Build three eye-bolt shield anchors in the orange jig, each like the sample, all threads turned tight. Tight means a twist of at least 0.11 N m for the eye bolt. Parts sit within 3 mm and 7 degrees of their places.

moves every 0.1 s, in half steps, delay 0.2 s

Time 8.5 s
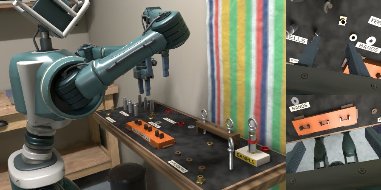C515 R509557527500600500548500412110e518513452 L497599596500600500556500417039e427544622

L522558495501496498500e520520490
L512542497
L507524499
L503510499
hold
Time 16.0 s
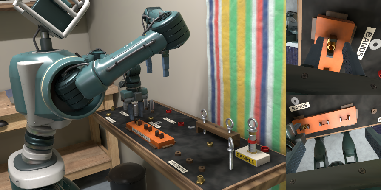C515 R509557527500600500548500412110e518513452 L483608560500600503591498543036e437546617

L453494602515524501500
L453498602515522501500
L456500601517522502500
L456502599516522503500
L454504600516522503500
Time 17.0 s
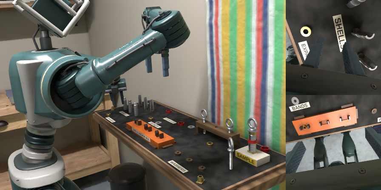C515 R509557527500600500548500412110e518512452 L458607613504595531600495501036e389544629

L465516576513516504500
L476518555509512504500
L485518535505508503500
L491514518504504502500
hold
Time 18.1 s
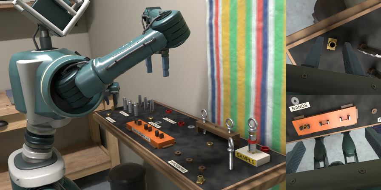C515 R509557527500600500548500412110e518512452 L449615632505592540599500487036e375548627

L500520500
L500514500
hold
hold
hold
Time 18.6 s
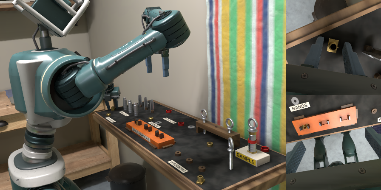C515 R509557527500600500548500412110e518512452 L449620632505592540599500488036e377549627

L500500500500500500479
hold
hold
hold
hold
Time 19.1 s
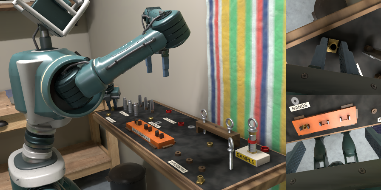C515 R509557527500600500548500412110e518512452 L449620632505592540599500488018e377549627

hold
L501492498
L503480495
L510470480500496500500
L519464456500492500500
Re498500499 L531466433498488499500e562486510
L539470419498484499500
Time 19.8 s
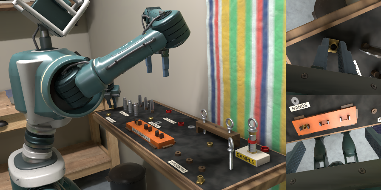C515 R509557527500600500548500412110e518512452 L450615629504592540599500490018e380548628

L544474410499484502500
L544480406499484502500
L544484406498482499500e615488487
L544486406498482499500
L545488406498482499500
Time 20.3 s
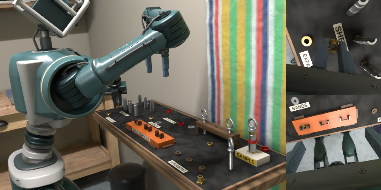C515 R509557527500600500548500412110e518512452 L462608606498592539600500504018e407544628

L545490406497482501500
L545492406499484502500e609480449
L544494406500484500500e606474438
L546492405501482498500e595466433
L546494405500482500500e591470422
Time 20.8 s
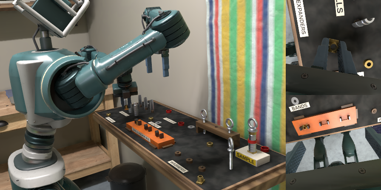C515 R509557527500600500548500412110e518512452 L474605580492592538598501520018e437541616

L543498412500484500500e575484428
L528500442498490499500e545500453
hold
L500500500
hold
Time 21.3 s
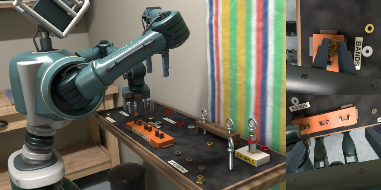C515 R509557527500600500548500412110e518513452 L484604560487592537595501533018e453537602

hold
R504500487500512500460
R508502470497524501460 L500500500
R512514448497544501460
R517530428495562502460
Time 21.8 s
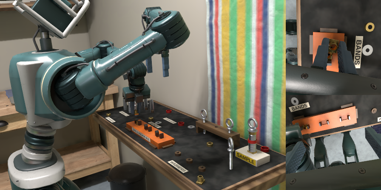C515 R510557525500600500543500410101e518513449 L484604560487592536595500532018e452537602

R522542413495574502460
R526548406493578501460e491518413
R524552405491580500466e487520413
R524554405492582498500e485530417 L500498500
R523556407492582498500e481534420 L503490495502498501500
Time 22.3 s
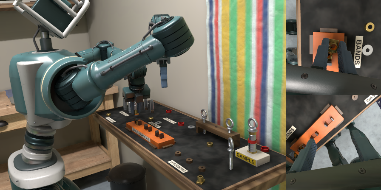C515 R515567504497600496482495402056e517517428 L484604560487592536595500532018e452537602

R523558407490580497500e477536424 L508482484502496501500e511476481
R523558407490578497500e473540427 L519480460500494500500e525466459
R523558407489578495500e470544430 L530486439500490500500
R525560408489578495500e467544435 L538498421502486501500
R524560409489578495500 L542510414503484499500
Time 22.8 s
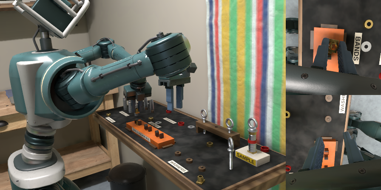C515 R522582478494599491420489441036e510528407 L487601554486592536593500536018e458532594

R522562409487578494500 L538522423503486499500
R522562409487576494500 L527528440500488500500
R522562413488574492500 L517528466
R521564415486572491500 L508524484500498500500
R518558426488562492500 L503514495
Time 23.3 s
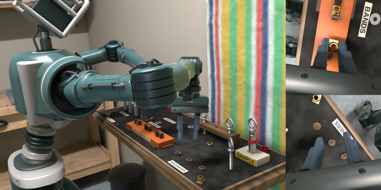C515 R528599454490599486401491510036e499541392 L496605535480591536588501547018e467538576

R515550441490550493500
R510538461494532495500
R506528478497518496500
R502516492498508499500
R501504498498502499500
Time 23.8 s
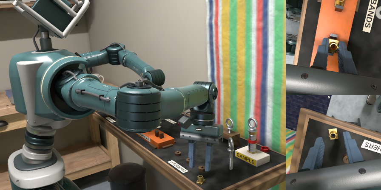C515 R532613438489598483416499553036e494547387 L497608534480591536588500547018e468539575

hold
hold
R500500500
hold
L500504500499498497500
L500512500495498491500
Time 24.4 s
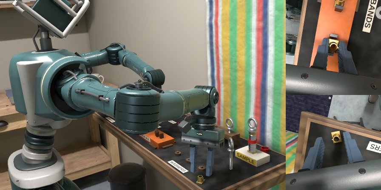C515 R532614437489598483417500555036e494547387 L497608534481591536588500547018e468539575

L498520499495500488500
L497522501495500487500
L500518500496500489500
L500514500
L500510500
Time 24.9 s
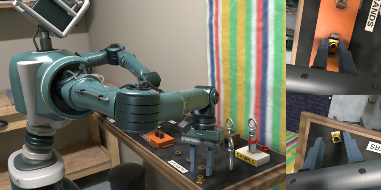C515 R532614437489598483417500555036e494547387 L496612534489594532587494548018e467540579

L500506500
L498504499
L496504498501500503500
L496502498503500508500
L499502497505500513500
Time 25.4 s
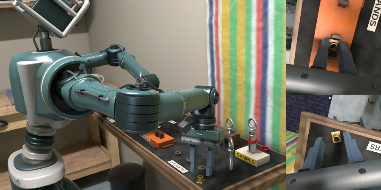C515 R532614437489598483417500555036e494547387 L496614534489594532587494548018e467541578

L501504498505500513500
L501504498505500509500
L503502499502500505500
hold
hold
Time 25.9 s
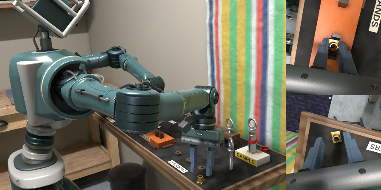C515 R532614437489598483417500555036e494547387 L496615534480591536588500548018e468543574

L501500498500500500512
hold
hold
hold
L501498503
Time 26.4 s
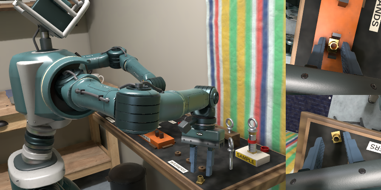C515 R532614437489598483417500555036e494547387 L496615533480591536588501548030e469543574

L501488503
L500474504
L498460517496502498500
L496452536495502497500
L494454562493500497500
